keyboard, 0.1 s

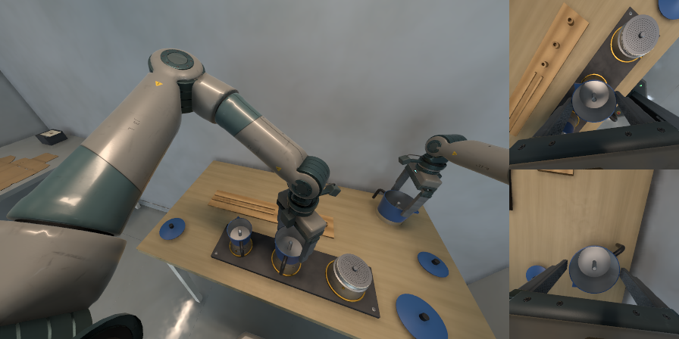R 592 537 455, 0 100 0, 32 0 95, 128. L 110 492 260, 0 100 0, 46 0 -89, 98. Base. Camera 639, 0 63 78, 100 0 0

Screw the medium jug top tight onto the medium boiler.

R> f1 L> x10
